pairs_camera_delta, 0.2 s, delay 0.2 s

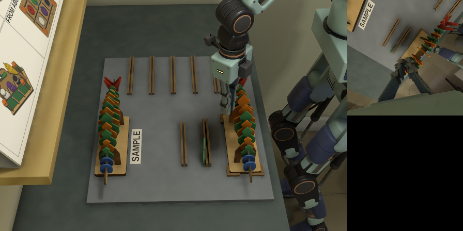R 143 -26 1267, 3 69 72, 62 -58 53, 8. Base. Camera 1097, -1 -69 -72

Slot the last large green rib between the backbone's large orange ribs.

position x=-23 y=+15 z=+1 rotation rx=-0.1 ry=+12.0 rz=+12.9 grip=+1
